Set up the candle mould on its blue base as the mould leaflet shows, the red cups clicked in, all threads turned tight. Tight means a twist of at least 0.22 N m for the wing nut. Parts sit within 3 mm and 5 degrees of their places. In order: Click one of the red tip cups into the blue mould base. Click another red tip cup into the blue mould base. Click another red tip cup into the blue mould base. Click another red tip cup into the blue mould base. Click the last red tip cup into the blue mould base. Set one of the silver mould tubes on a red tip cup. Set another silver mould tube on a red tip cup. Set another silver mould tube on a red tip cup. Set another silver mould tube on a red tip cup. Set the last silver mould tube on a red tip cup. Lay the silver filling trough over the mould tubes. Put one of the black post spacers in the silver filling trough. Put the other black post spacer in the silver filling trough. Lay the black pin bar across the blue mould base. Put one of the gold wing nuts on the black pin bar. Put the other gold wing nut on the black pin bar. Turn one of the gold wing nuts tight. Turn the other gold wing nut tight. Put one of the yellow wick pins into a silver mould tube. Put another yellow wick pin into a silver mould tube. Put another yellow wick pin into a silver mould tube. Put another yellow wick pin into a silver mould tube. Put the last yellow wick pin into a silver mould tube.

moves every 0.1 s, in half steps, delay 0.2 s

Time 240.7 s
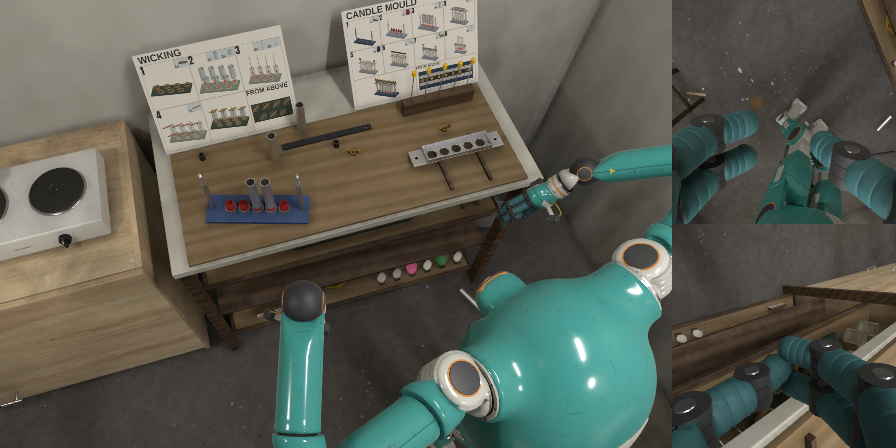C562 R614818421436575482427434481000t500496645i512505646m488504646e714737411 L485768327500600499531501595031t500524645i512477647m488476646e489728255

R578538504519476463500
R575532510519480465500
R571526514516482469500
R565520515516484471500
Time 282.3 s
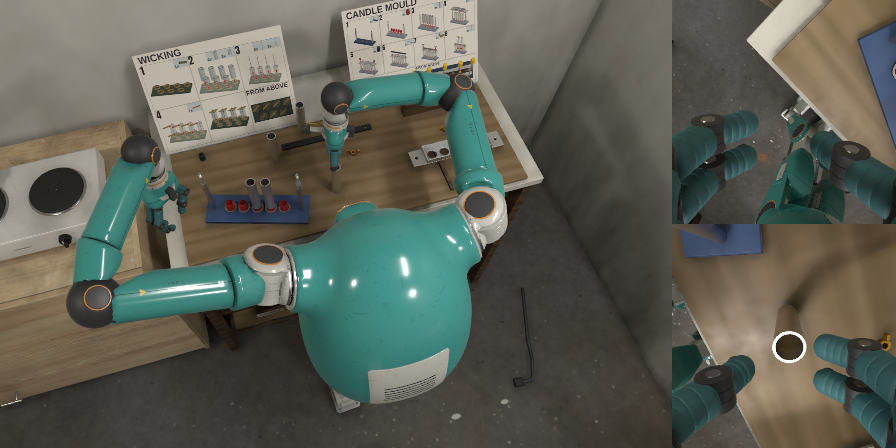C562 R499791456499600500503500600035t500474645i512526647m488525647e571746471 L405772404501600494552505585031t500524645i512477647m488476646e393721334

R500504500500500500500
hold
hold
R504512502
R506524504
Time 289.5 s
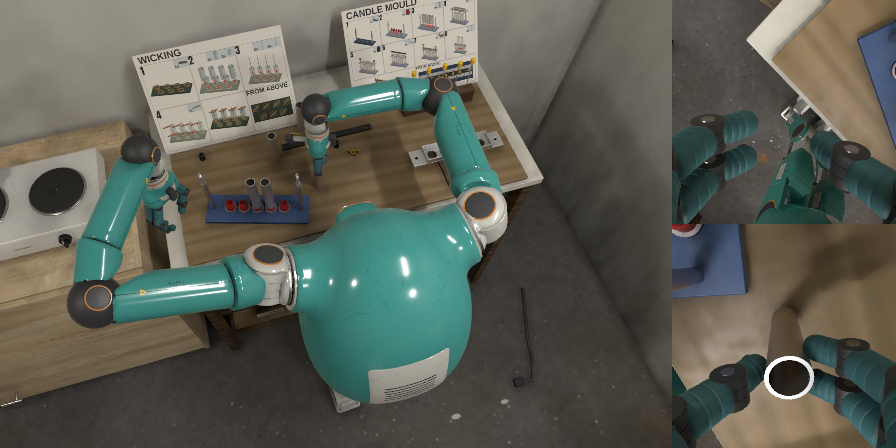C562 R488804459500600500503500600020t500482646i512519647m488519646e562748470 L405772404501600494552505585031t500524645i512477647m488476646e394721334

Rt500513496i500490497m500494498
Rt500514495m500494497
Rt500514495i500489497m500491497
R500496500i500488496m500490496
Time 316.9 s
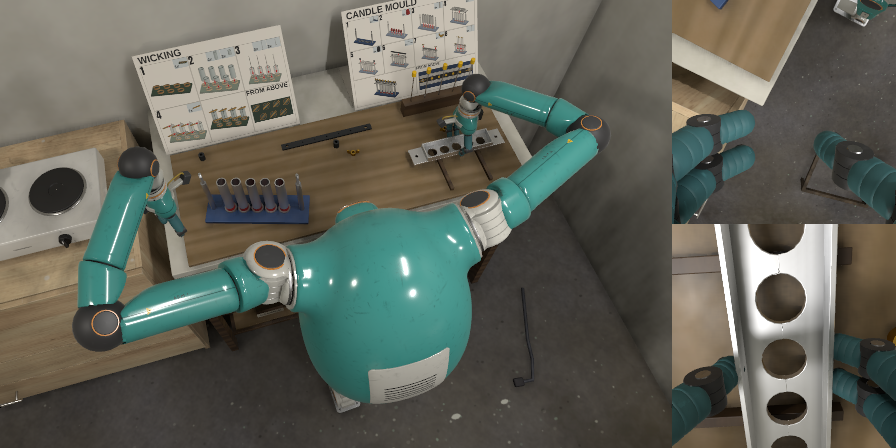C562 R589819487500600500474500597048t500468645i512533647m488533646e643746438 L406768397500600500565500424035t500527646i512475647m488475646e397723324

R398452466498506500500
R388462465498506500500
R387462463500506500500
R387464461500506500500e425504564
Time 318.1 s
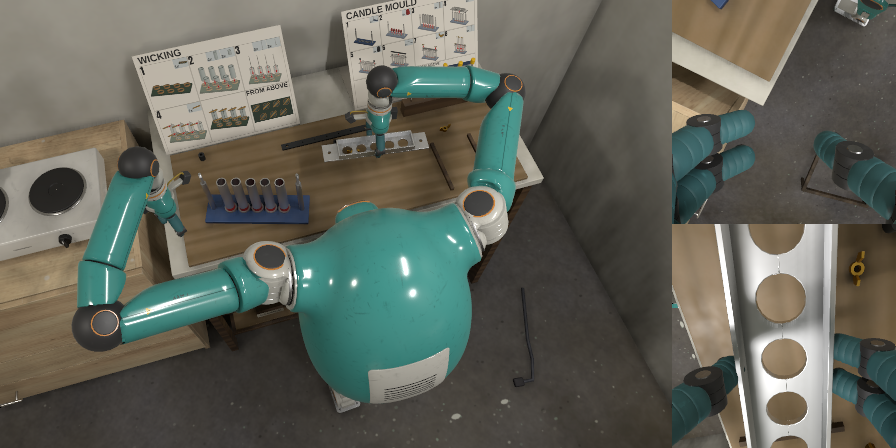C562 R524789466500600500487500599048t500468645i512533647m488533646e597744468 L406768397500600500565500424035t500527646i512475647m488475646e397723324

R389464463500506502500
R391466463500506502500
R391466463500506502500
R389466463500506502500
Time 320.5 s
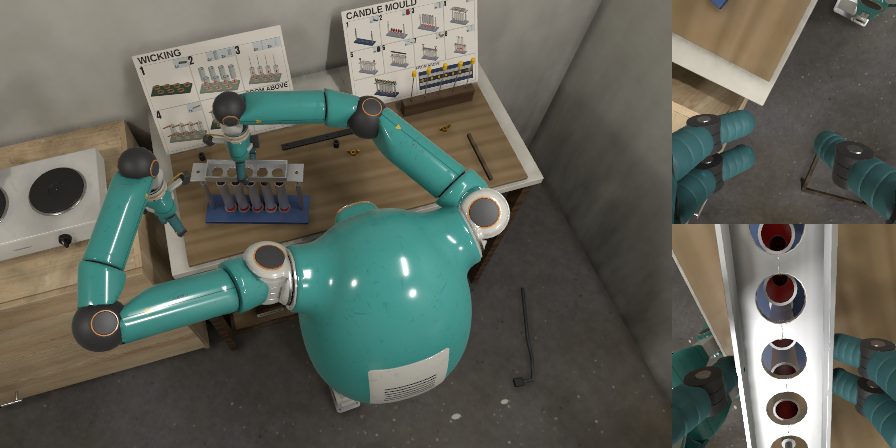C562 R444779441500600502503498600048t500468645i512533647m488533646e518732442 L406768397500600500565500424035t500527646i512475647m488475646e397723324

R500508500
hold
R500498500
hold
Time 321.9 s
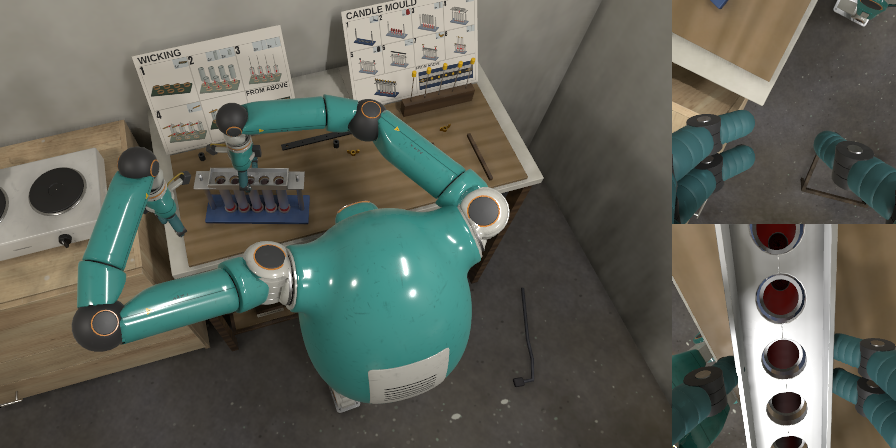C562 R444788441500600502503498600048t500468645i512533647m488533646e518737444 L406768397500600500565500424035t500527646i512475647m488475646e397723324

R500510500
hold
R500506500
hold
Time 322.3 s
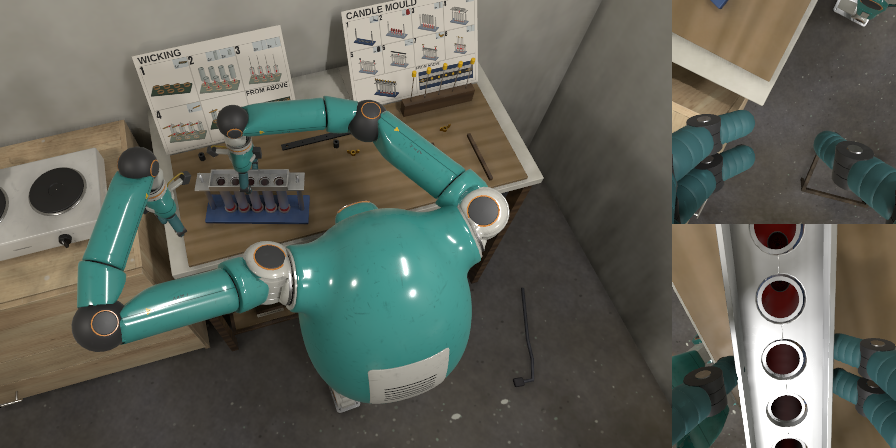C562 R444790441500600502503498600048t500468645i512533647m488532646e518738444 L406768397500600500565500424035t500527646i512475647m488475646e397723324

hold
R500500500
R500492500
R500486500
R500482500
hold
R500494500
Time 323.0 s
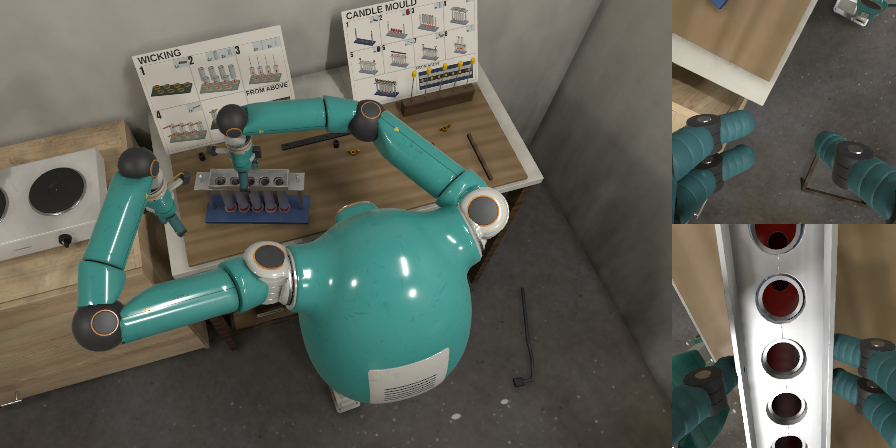C562 R444789441500600502503498600048t500468645i512532647m488532646e518737444 L406768397500600500565500424035t500527646i512475647m488475646e397723324

hold
hold
R500498498500500498500
R500500498
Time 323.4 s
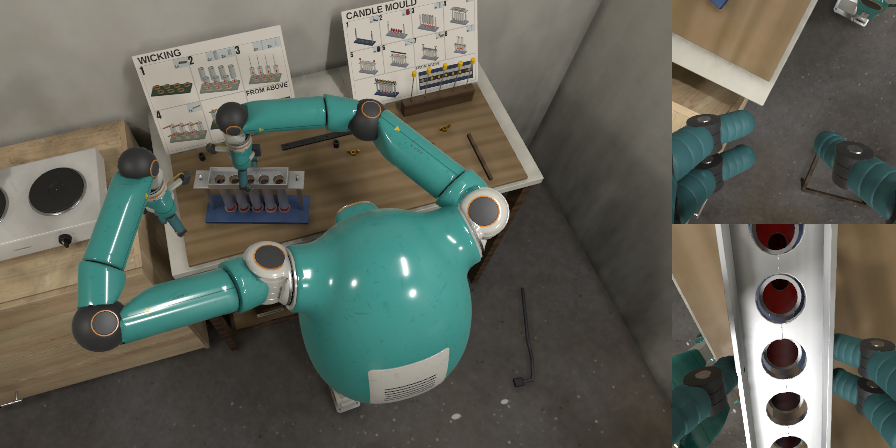C562 R444787441500600502503498600048t500468645i512532647m488532646e518737444 L406768397500600500565500424035t500527646i512475647m488475646e397723324

R500506500
R500508500
R500508500
R500508500
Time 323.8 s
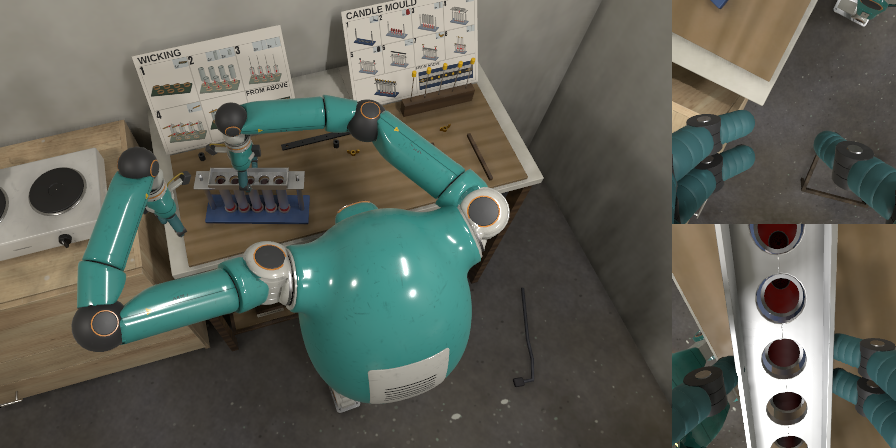C562 R444788441501600502503498600048t500468645i512533647m488532646e518737444 L406768397500600500565500424035t500527646i512475647m488475646e397723324

R500510500
R500510500
R500506500
hold
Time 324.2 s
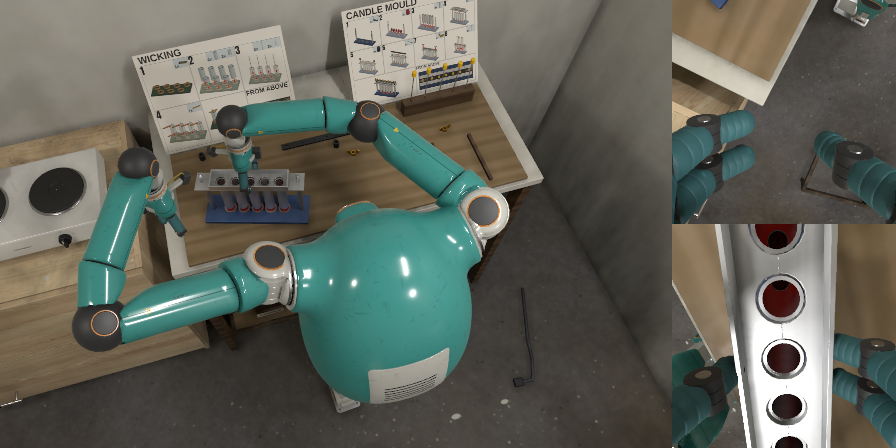C562 R444790441501600502503498600048t500468645i512532647m488532646e518738444 L406768397500600500565500424035t500527646i512475647m488475646e397723324

hold
R500502500t500514497i500488498m500488498
Rt500499500i500499500m500499500
Rt500498500i500501500m500501500
Rt500498500i500503500m500503500
Rt500497500i500504500m500504500
R500502500t500493500i500507500m500507500
Rt500493500
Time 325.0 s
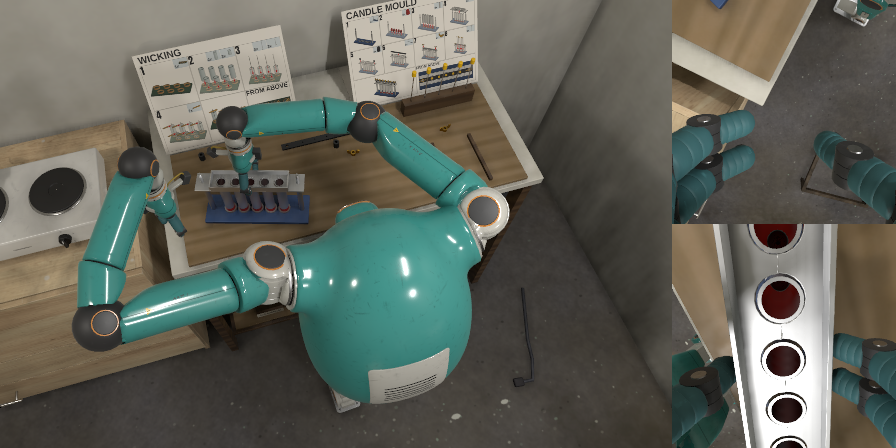C562 R444791441501600502503498600052t500465645i512534647m488534647e518738444 L406768397500600500565500424035t500527646i512475647m488475646e397723324

Rm500504500
Rt500498500
hold
hold
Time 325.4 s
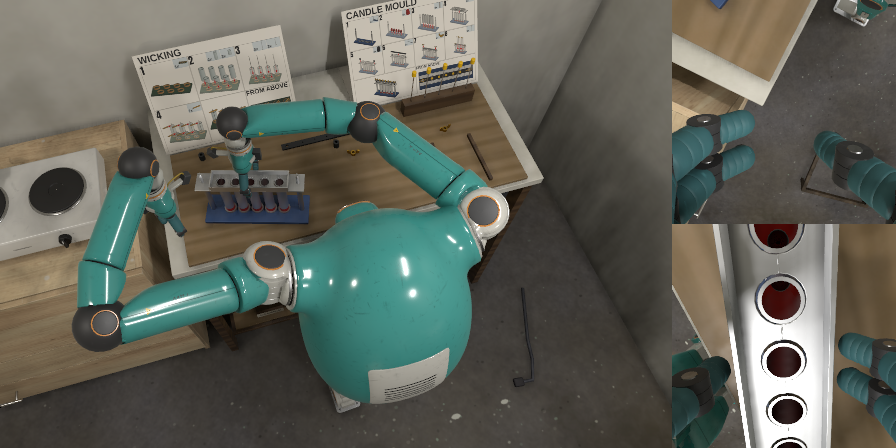C562 R444791441501600502503498600066t500458645i512541647m488541647e518739444 L406768397500600500565500424035t500527646i512475647m488475646e397723324

hold
R500492500
R500476500
R500464500
R502462500
R500470498
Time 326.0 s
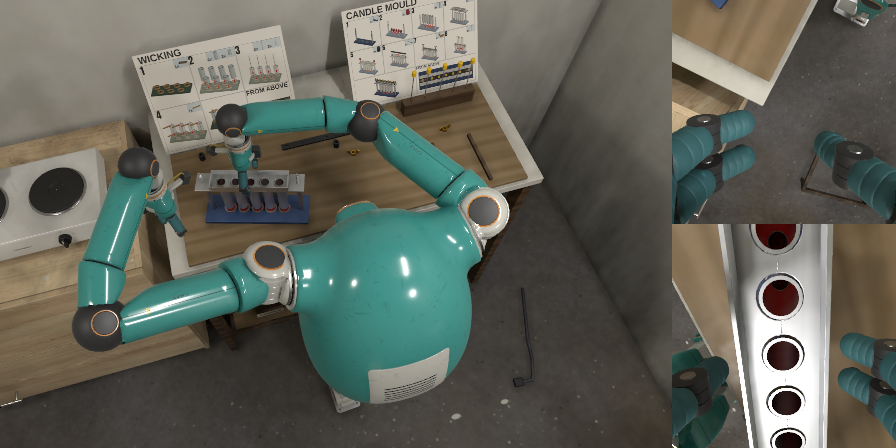C562 R444788441501600502503498600066t500458645i512541647m488541647e518737444 L406768397500600500565500424035t500527646i512475647m488475646e397723324

R500486500
hold
hold
R513488513500510500500t500509500i500492500m500492500
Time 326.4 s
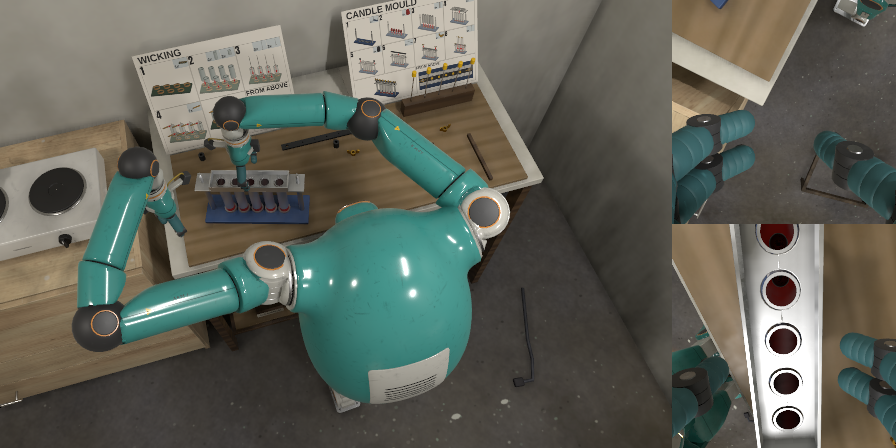C562 R444783441501600502503498600066t500458645i512541647m488541647e518734443 L406768397500600500565500424035t500527646i512475647m488475646e397723324

R530476528500522500500t500512500i500488500m500488500
R556480553498538502500t500512500i500488500m500488500
R576490574498550502500t500512500i500488500m500488500
R590498587498558500500t500502500i500497500m500498500
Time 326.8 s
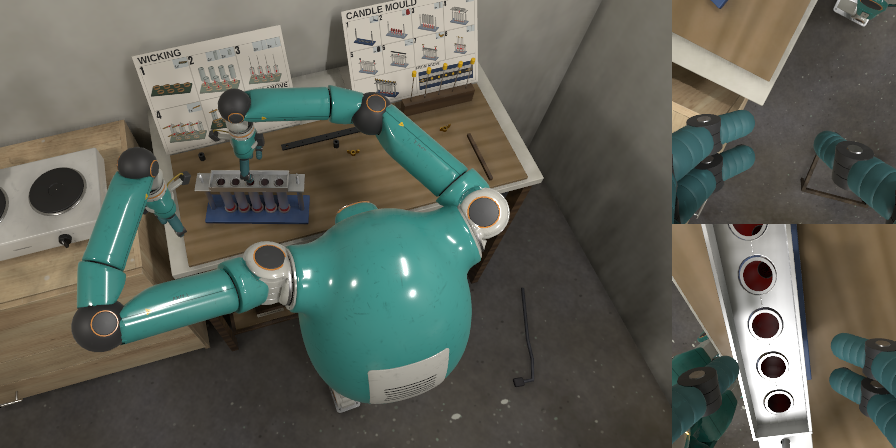C562 R448780445501600502514498599050t500466645i512534647m488533647e520733445 L406768397500600500565500424035t500527646i512475647m488475646e397723324

R593504589498562500500t500511497i500491498m500491498
R593518589500562500500t500504500i500495500m500495500
R592536587500558500500t500510498i500492498m500492498
R584558583498554500500t500499502i500499501m500499501
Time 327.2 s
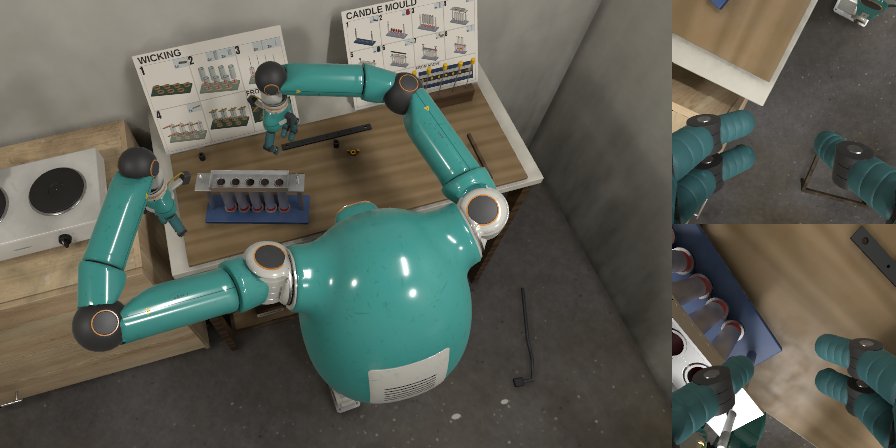C562 R468780464500600501556499583032t500476644i512525646m488525646e539733459 L406768397500600500565500424035t500527646i512475647m488475646e397723324

R580574578498552500500t500505499i500495499m500495499
R576582576500552500500t500497501i500501501m500501501
R575586572500550500500t500498501
R565588563500544502500
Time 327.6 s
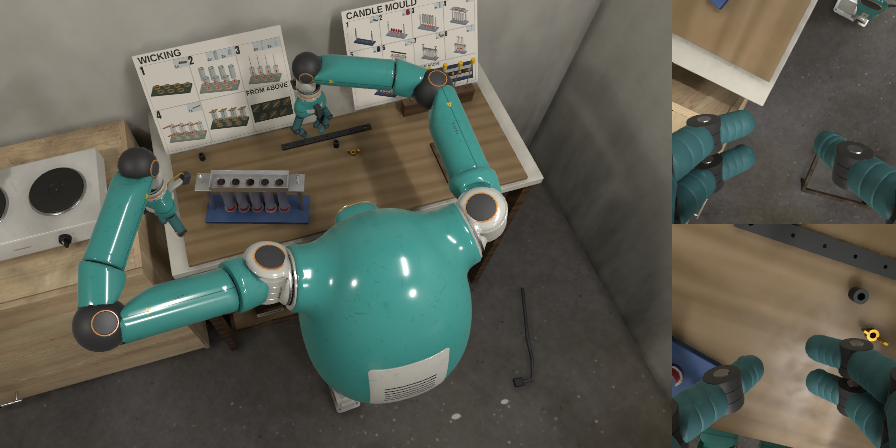C562 R486793482500600500584500554023t500480644i512520646m488520646e557740468 L406768397500600500565500424035t500527646i512475647m488475646e397723324

R554588554500538502500
R532568533500524500500
R513544513500510500500
R502520502
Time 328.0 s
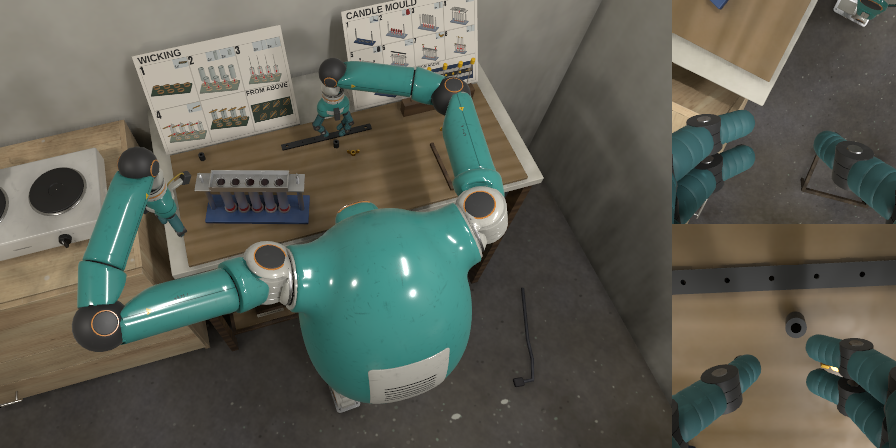C562 R499812495500600500597500525027t500477646i512521647m488521646e570750471 L406768397500600500565500424035t500527646i512475647m488475646e397723324

hold
hold
R498510500
R498522498
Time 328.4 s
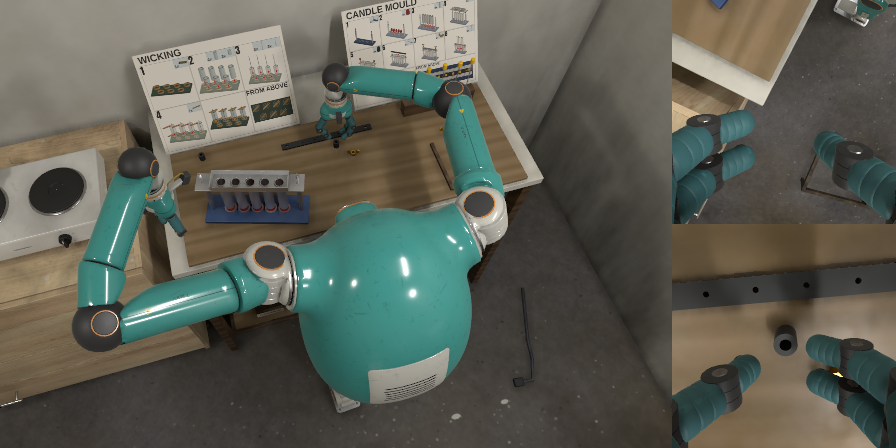C562 R500816495499600500597501523027t500477646i512521647m488521646e571753471 L406768397500600500565500424035t500527646i512475647m488475646e397723324

R498532498
R500534500
R500532500
R500526500
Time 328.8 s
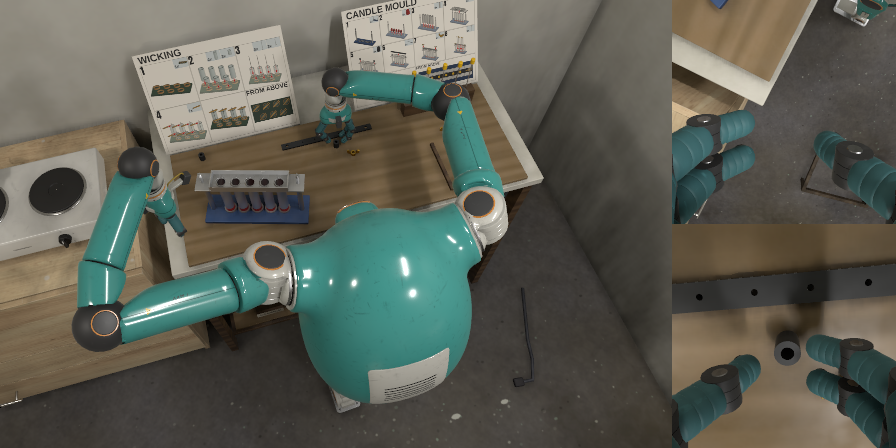C562 R500821495500600500597501523027t500477646i512521647m488521646e571755471 L406768397500600500565500424035t500527646i512475647m488475646e397723324

R500514500
hold
R500500500
hold
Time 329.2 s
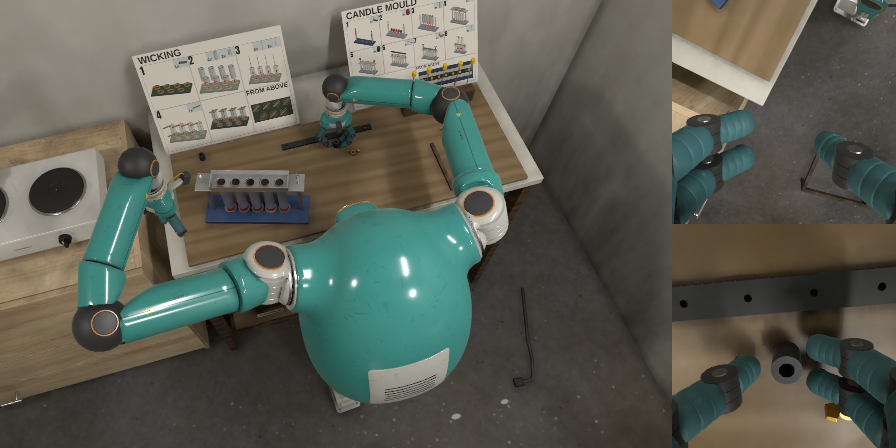C562 R500826495500600500597500523027t500477646i512521647m488521646e570758471 L406768397500600500565500424035t500527646i512475647m488475646e397723324

Rt500505500i500496500m500496500
Ri500495500
Rt500506500i500495500m500495500
Rt500506500i500495500m500495500
Rt500505500i500495500m500495500
Rt500506500i500495500m500495500
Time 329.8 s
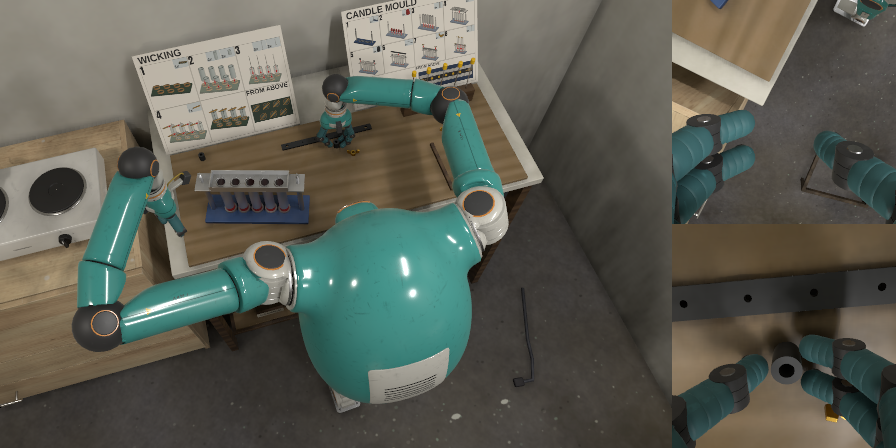C562 R500826495499600500597500523017t500483646i512517647m488517646e570758471 L406768397500600500565500424035t500527646i512475647m488475646e397723324

Rt500506500i500495500m500495500
Rt500500499i500500499m500495500
Rt500503499i500498499m500499500
Rt500507497i500494498m500496498
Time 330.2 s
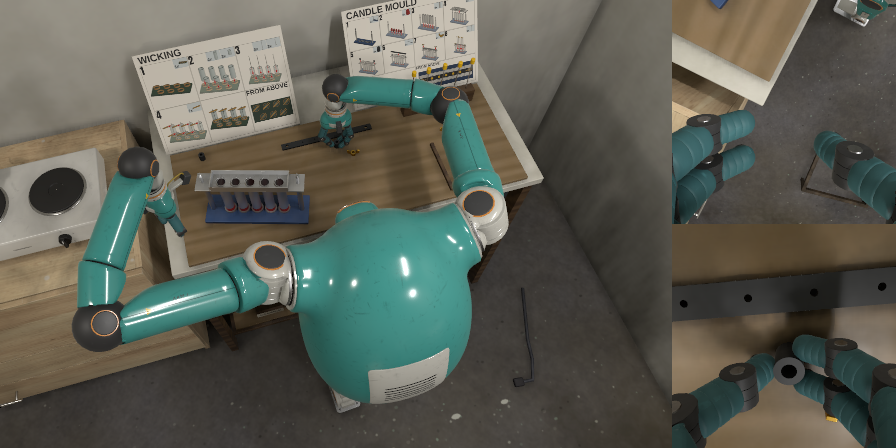C562 R500826495499600500597501523009t500487646i512513647m488513647e570758471 L406768397500600500565500424035t500527646i512475647m488475646e397723324

Rt500512495i500492497m500495497
Rt500509497i500493498
R500498500t500508497
R498484498
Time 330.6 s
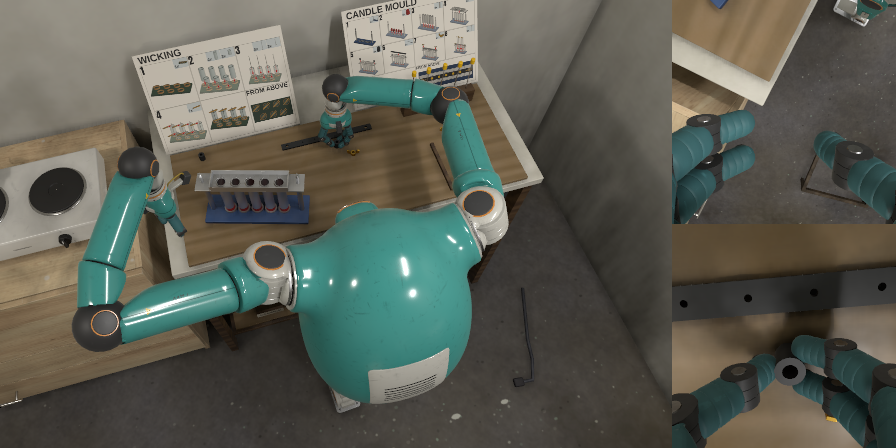C562 R500826495500600500597500523007t500488645i512513647m488512646e570758471 L406768397500600500565500424035t500527646i512475647m488475646e397723324

R498464494500498500500
R493432481500488500500
R487406465500480498500
R480396448500472498500
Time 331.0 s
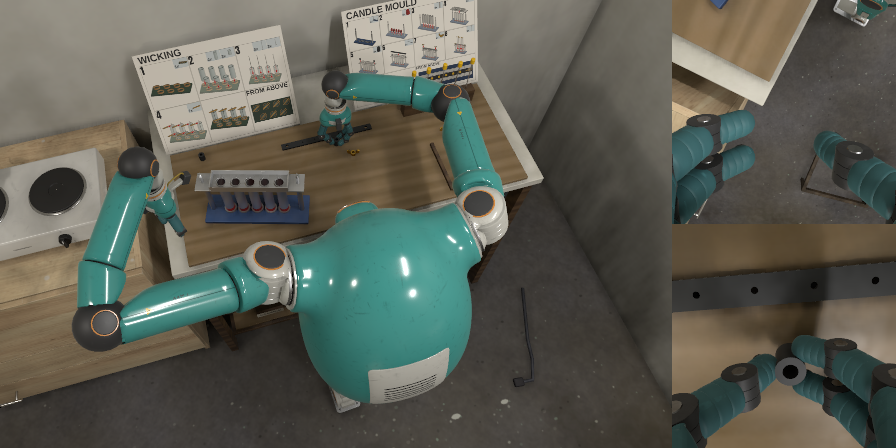C562 R500820494499600500597501525007t500488646i512513647m488512646e571756471 L406768397500600500565500424035t500527646i512475647m488475646e397723324

R475400436500466500500
R472410424500460500500t500509497i500492497m500494498
R469420413500454500500t500510496i500491497m500493498
R463432405500450500500i500490496m500492497
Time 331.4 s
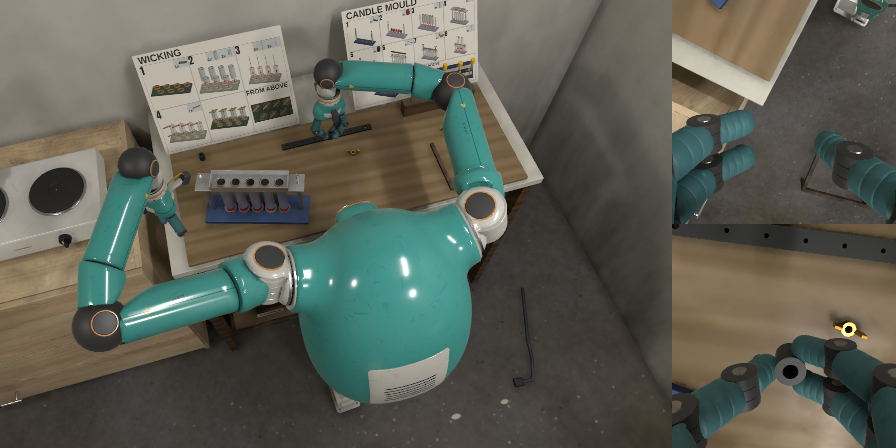C562 R495798482499600500589500546007t500488646i512513647m488512646e569745471 L406768397500600500565500424035t500527646i512475647m488475646e397723324

R462440401498450498500t500510495
R462444401498450498500
R461446403500448500500
R465452407500450500500
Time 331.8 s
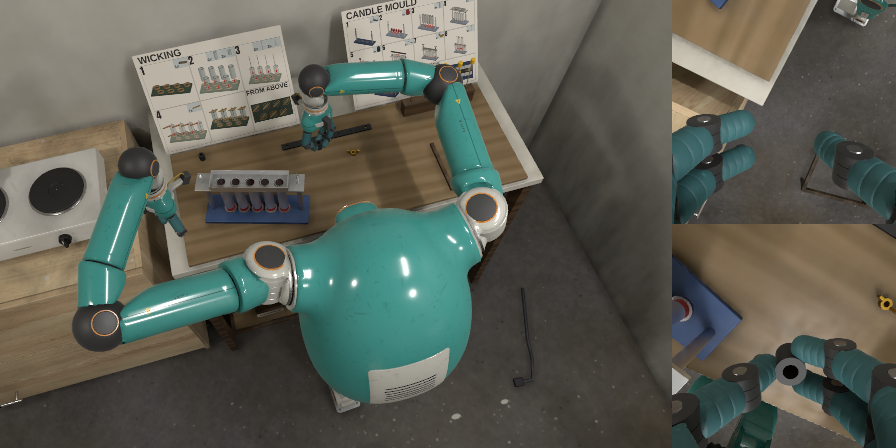C562 R487784461500600500566500575006t500489645i512512647m488512646e562736468 L406768397500600500565500424035t500527646i512475647m488475646e397723324

R468460415500454500500
R477480438500466500500
R487500463498480500500
R493506483498490500500
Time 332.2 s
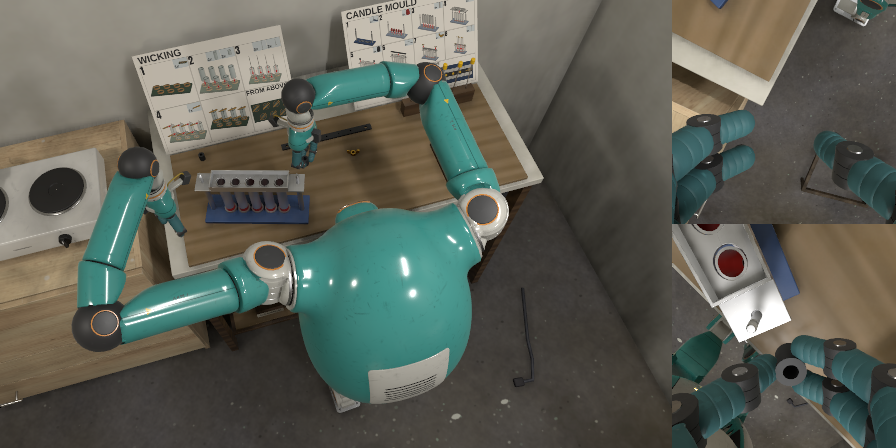C562 R479774441500600501533499594006t500489645i512512647m488512646e549730463 L406768397500600500565500424035t500527646i512475647m488475646e397723324

hold
R498500498
hold
R500500500
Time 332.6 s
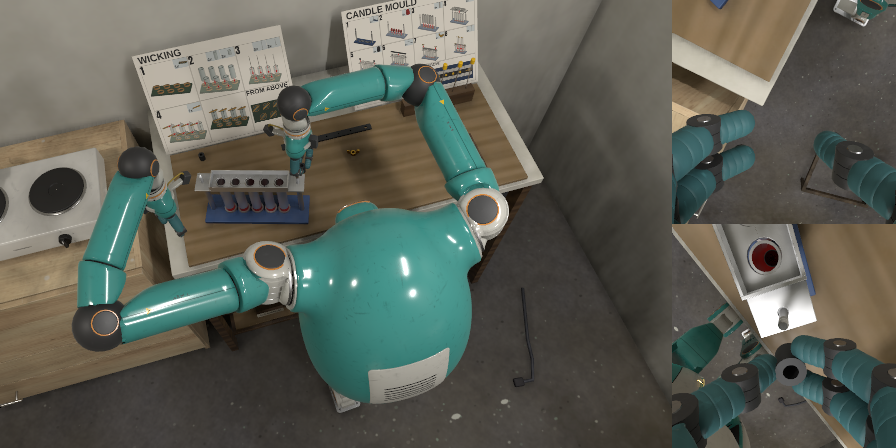C562 R479775439500600500529500596006t500489645i512512647m488512646e548730463 L406768397500600500565500424035t500527646i512475647m488475646e397723324

hold
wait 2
R490508501504500498500
R480516502506500498500
R480518500506500498500
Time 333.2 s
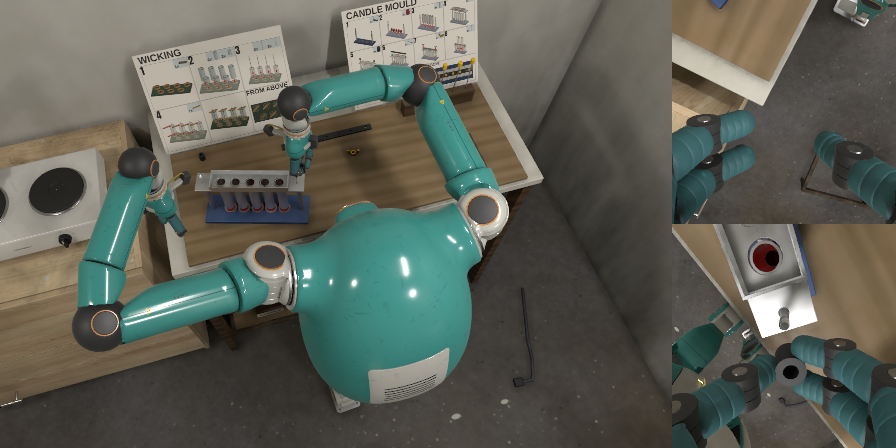C562 R478775439500600500529500596006t500489645i512512647m488512646e548730463 L406768397500600500565500424035t500527646i512475647m488475646e397723324

R488516501
R496514500
R500514500
R500514500
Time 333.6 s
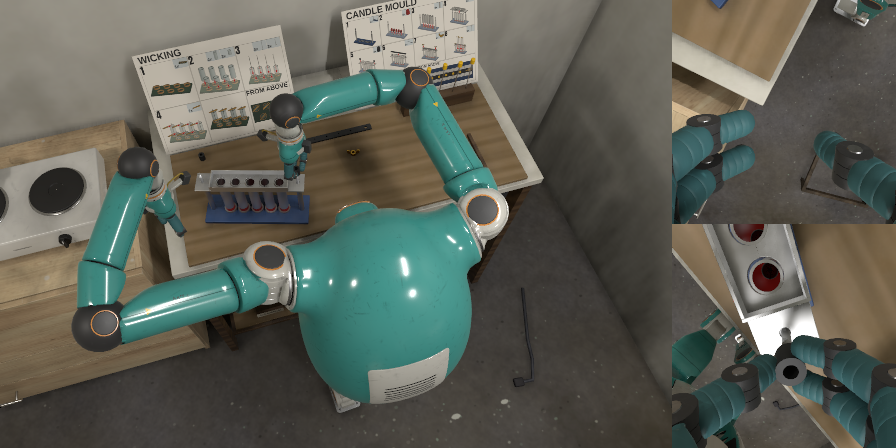C562 R475778439501600504529496596006t500489645i512512647m488512646e544731461 L406768397500600500565500424035t500527646i512475647m488475646e397723324

R500512500
R500508500
hold
hold
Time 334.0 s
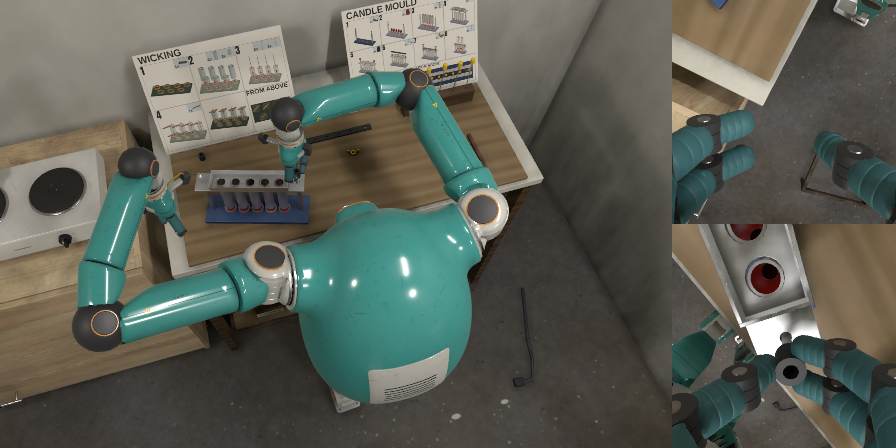C562 R475781439501600504529496596006t500489645i512512647m488512646e544732462 L406768397500600500565500424035t500527646i512475647m488475646e397723324

hold
R498512500
R498522500
R500524500
R500520500
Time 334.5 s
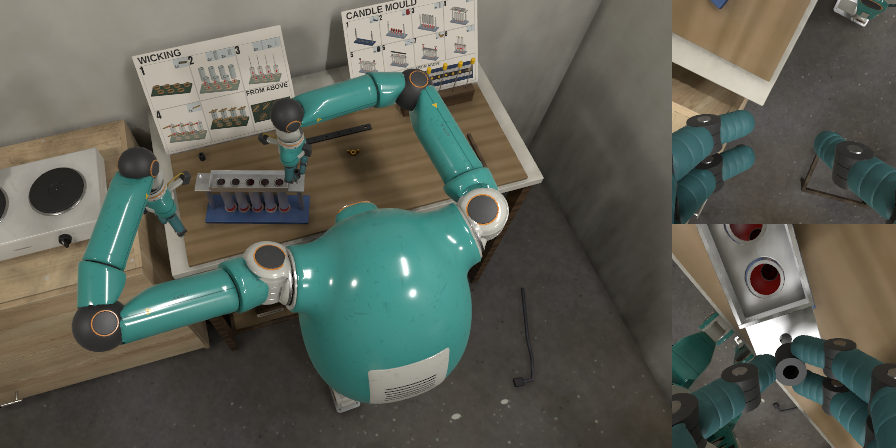C562 R475782439501600504529496596006t500489645i512512647m488512646e544733462 L406768397500600500565500424035t500527646i512475647m488475646e397723324

R500520500
R500516500
R500514500
R500512500
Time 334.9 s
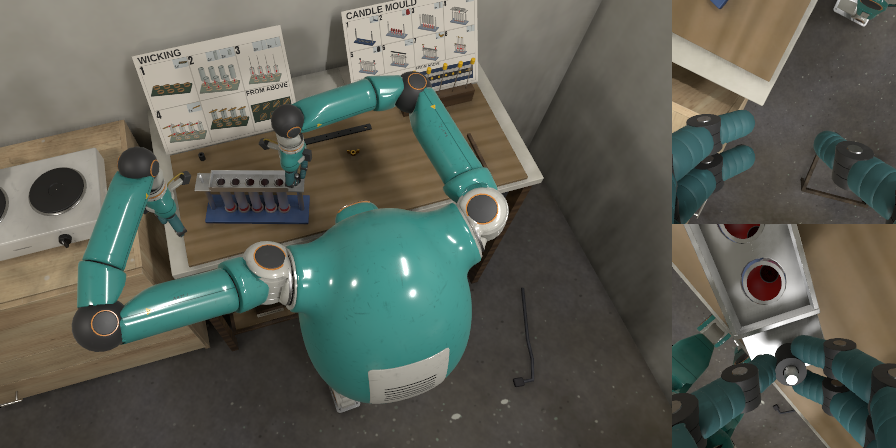C562 R475787439501600504529496596006t500489645i512512647m488512646e544736463 L406768397500600500565500424035t500527646i512475647m488475646e397723324

hold
hold
Rt500505498i500495498m500496498 L499504518t500498499i500501499
Rt500500501i500499500m500500501 L497506542t500493498i500505498m500503499
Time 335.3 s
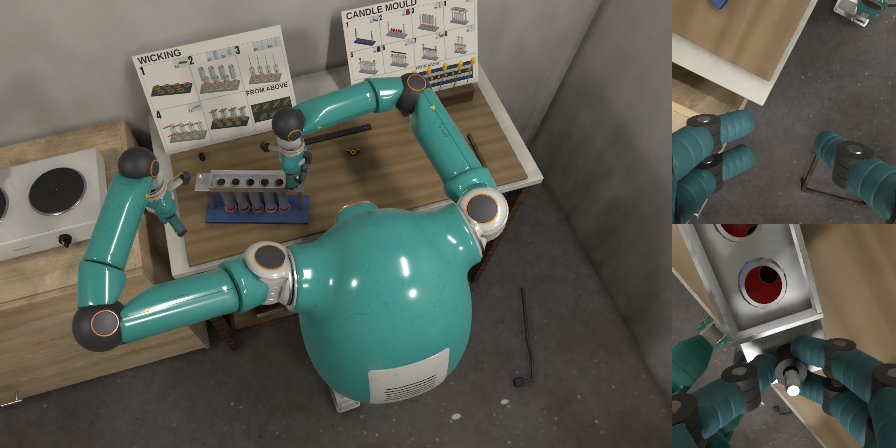C562 R475789439501600504529496596006t500489645i512512646m488512646e544737463 L406768397500600500565500424035t500527646i512475647m488475646e397723324

Rt500498500i500501500m500502500 L494508576t500496500i500504500m500502501
R500500502t500497500i500503500m500503500 L490512606502498500500t500496499i500503500m500503500
R500486500t500496500i500504500m500504500 L490516624t500490497i500508498m500508498
R502466500t500491500i500508500m500508500 L490516630500498500500t500498500i500501500m500502500
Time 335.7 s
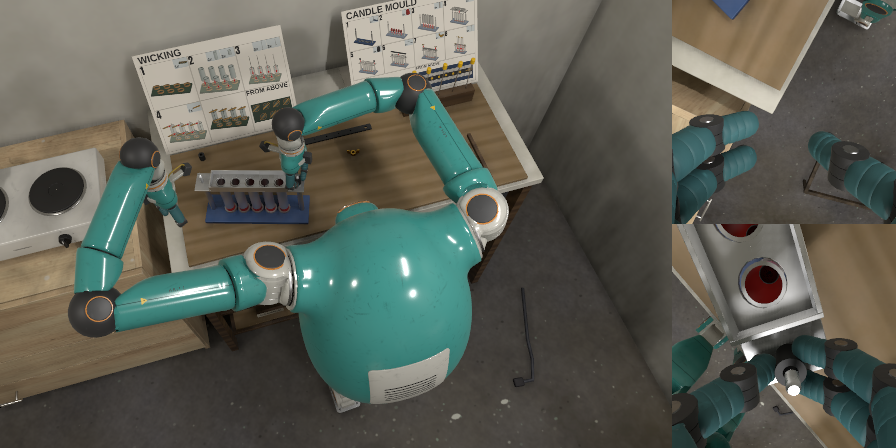C562 R475789439501600504529496596008t500487646i512513647m488513647e544737463 L405769406500600500565500424028t500522645i512478646m488476646e393724334

R508444503 L490516630t500494499i500505499m500505499
R520434506 L492520628502498502500t500506503i500496502m500497502e498530630
R549450512i500502500 L492532626502496502500t500505502m500498501
R581474518 L490548624
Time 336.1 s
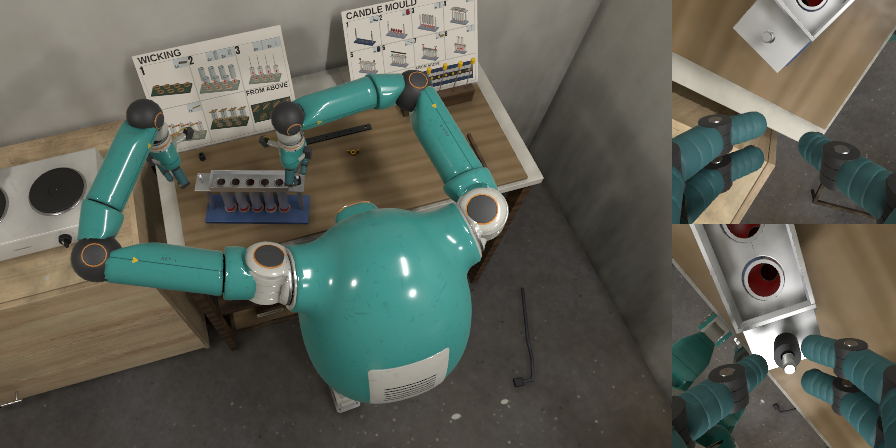C562 R475782439501600504529496596022t500480646i512520647m488519646e545733462 L403773433501600499566499425019t500517644i512482645m488480646e385732363

R606488526e604496528 L491568616
R620490531e625484520 L492582608t500501500
R626492532498500500500e636478509 L492590602504498502500
R626494530e636490501 L492594598
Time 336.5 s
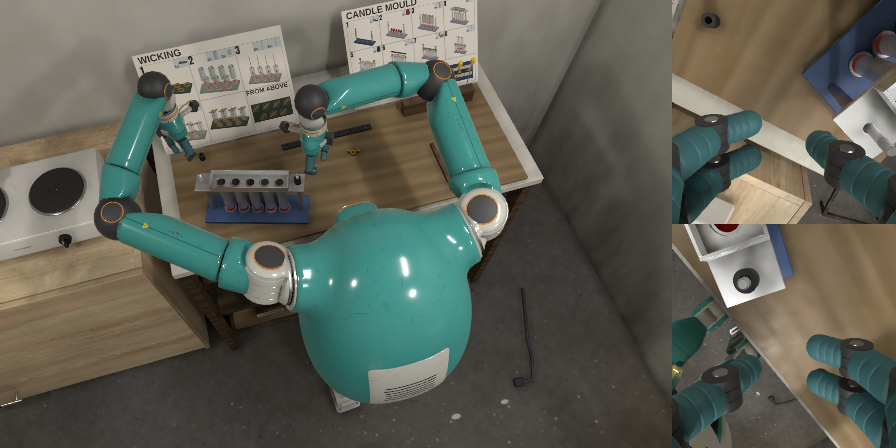C562 R491775443500600504529496596027t500478646i512521647m488521646e560730466 L401783460501600499567498426026t500522646i512479647m488479647e389739388

R626494530e633504490 L491598588
R624492532e632510478 L492594574502500500500
R624492532e633508464 L494572546
R626494532498500498500 L497548518
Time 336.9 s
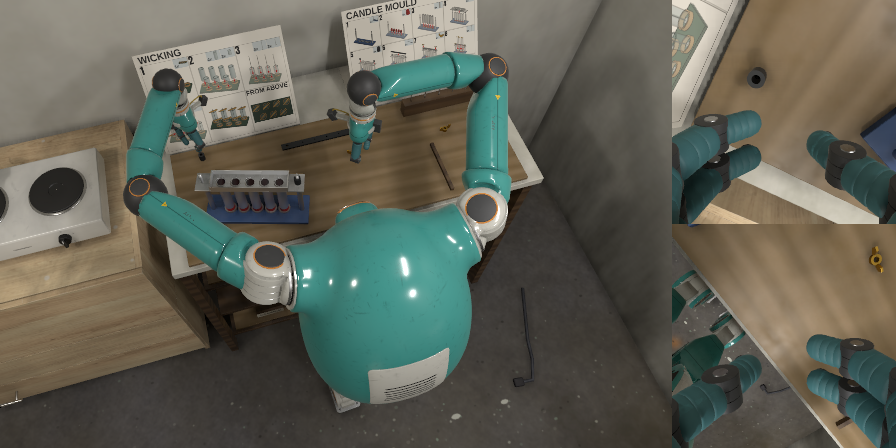C562 R518773450500600503529497596027t500478646i512521647m488521646e590728467 L400804480500600499568499427027t500522646i512478647m488479647e397750406

R626492530 L496522504
R624492530498500500500 L496506500502498502500
R624494532 L498500500
R624494532e596494403
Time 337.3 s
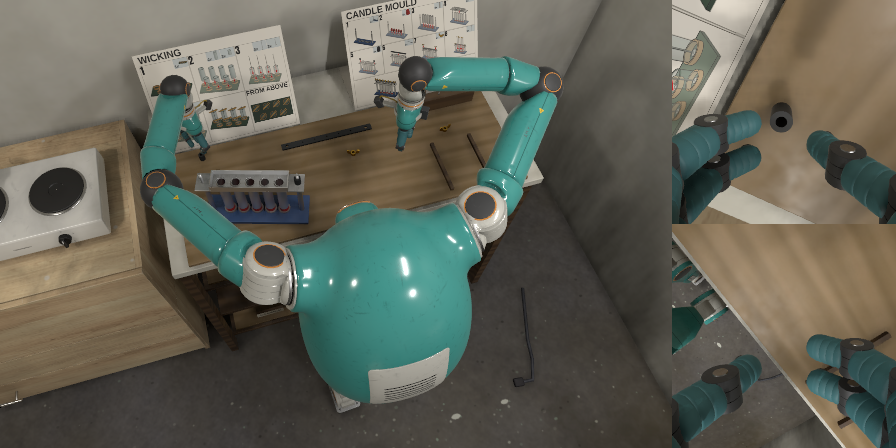C562 R546771457500600502529498596027t500478646i512521647m488521646e619730456 L399815486501600500568499427027t500522646i512478647m488479647e401755412

R624492532e580490400
R624492532e566488399
R620494529498498498500e549486408
R610492527
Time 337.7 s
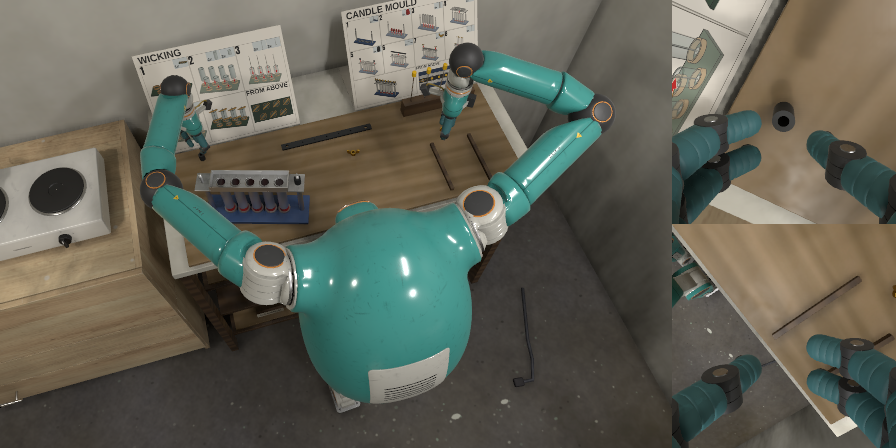C562 R573770464499600501529499596027t500478646i512521647m488521646e640730436 L399815486500600500569500427027t500522646i512478647m488479647e401755412

R583496520
R551498514
R523498508
hold
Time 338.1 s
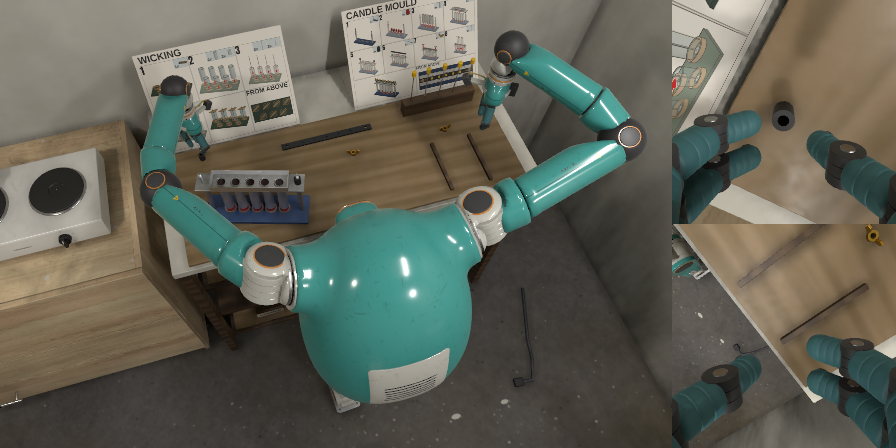C562 R596769469499600500529500596027t500478646i512521647m488521646e649727418 L399815486500600500569500427027t500522646i512478647m488479647e401755412

hold
hold
L500512498
L500526496
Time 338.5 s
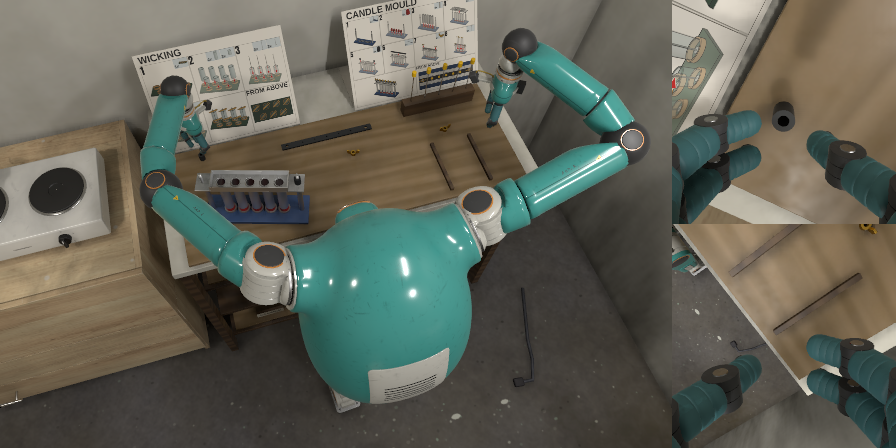C562 R599768470500600500529500596027t500478646i512521647m488521646e649726417 L399815486500600500569500427027t500522646i512478647m488479647e401755412

L500536496
L500538498
L500534500
L500528500
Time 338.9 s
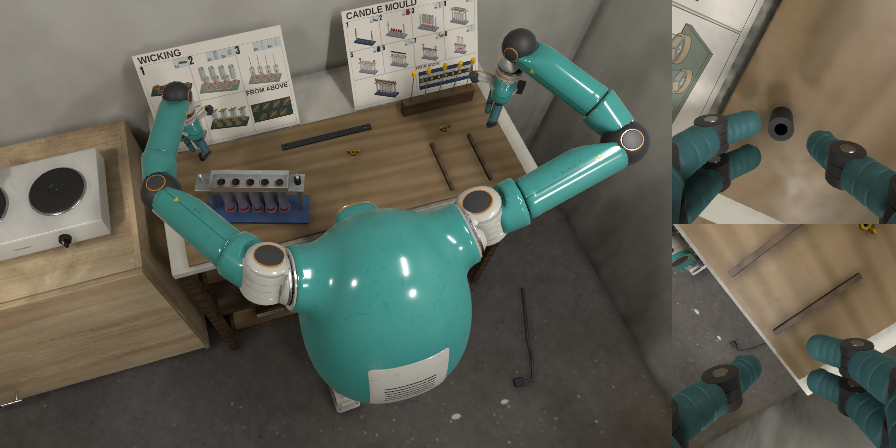C562 R599768470500600500529500596027t500478646i512521647m488521646e649726417 L399821486500600500569500427027t500522646i512478647m488479647e401757411

L500516500
hold
hold
Lt500495500i500505500m500504500
